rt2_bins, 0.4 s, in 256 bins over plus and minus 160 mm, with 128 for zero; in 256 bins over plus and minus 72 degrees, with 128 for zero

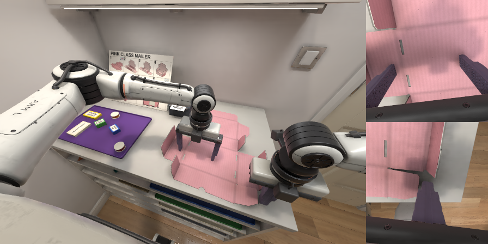R 328 -178 28, -1 -14 -99, -7 -99 14, 0. L 437 57 15, 1 0 -100, -4 -100 0, 127. Base. Head 17 43. Camera 148 25 452, 70 22 -68, 30 -95 0

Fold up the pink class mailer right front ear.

0 128 128 123 128 128 128 255 128 128 128 128 128 128 1 128 128 128 128 128
